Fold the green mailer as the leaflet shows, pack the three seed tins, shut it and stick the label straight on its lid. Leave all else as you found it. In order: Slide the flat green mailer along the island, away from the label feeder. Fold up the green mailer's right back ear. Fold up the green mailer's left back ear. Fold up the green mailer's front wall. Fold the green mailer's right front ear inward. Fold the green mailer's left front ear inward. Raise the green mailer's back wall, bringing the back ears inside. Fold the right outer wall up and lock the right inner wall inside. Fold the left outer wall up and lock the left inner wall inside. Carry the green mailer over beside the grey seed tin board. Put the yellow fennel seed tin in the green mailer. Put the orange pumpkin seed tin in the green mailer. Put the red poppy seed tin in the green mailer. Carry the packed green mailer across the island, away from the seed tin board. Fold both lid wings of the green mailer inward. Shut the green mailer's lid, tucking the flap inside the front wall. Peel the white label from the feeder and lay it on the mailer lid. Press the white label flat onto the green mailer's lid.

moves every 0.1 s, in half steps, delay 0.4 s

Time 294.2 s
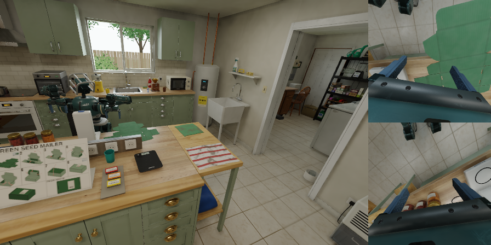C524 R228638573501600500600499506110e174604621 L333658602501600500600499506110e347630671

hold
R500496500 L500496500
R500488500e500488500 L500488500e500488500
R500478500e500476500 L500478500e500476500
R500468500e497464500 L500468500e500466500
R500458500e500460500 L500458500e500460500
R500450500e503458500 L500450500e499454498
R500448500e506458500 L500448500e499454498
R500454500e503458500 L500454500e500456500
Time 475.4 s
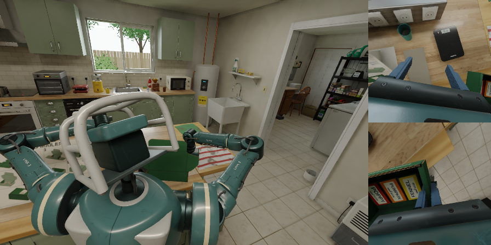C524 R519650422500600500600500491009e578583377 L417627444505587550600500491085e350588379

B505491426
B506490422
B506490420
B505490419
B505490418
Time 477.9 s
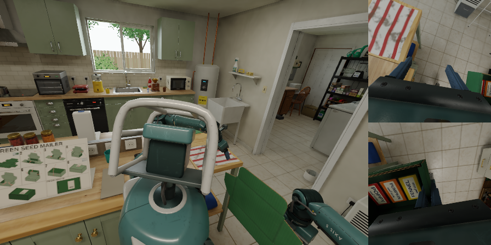C524 R603649334500600500547500412009e599583260 L565626431544586524547500412085e474588452

B541495497
B545494497
B550493497
B554493496
B558492495
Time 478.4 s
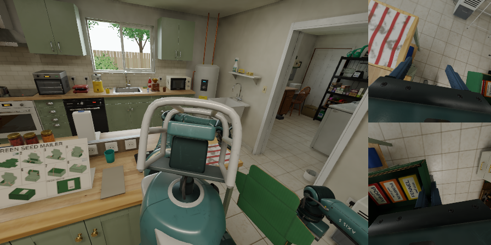C524 R618650338500600500546500411009e614583265 L580626436545586523547500412085e491588458

B561492495
B564492496
B567491496
B569491495
B571490495
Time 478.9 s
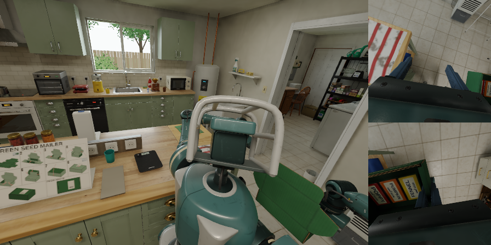C524 R649650347500600500545500411009e642583273 L612627445545587522545500411085e522588468

B572490495
B574490495
B573491494
B574490494
B573490495
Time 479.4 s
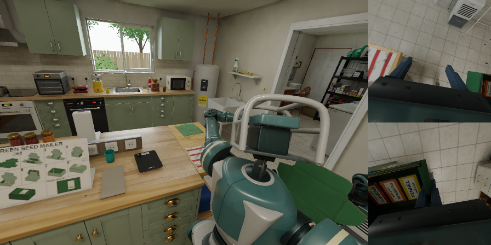C524 R685650358500600500543500410009e677583284 L650626456545587522544500410085e560588480

B572490495
B570491495
B568491495
B567491496
B564492496
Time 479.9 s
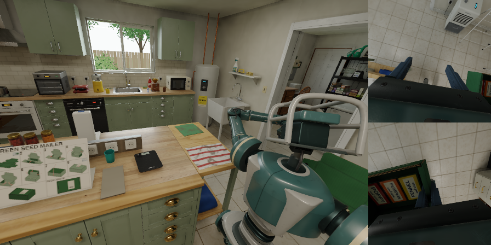C524 R720650366500600500542500409009e714583294 L687626466545587521542500409085e601588493

B560492496
B557493495
B553493496
B549494497
B544494497
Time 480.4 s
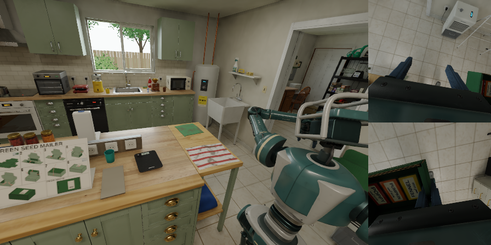C524 R755650375500600500540500408009e747583302 L724627475546587520540500408085e637588503

B540495497
B534495497
B529496498
B523497498
B518498499
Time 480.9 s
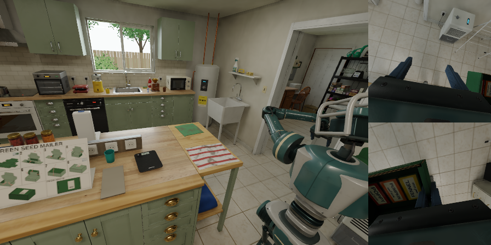C524 R781650381500600500539500408009e771583308 L751627481546587519539500408085e664588510

B513498499
B507499500
B503500501
B504500506
B508500513
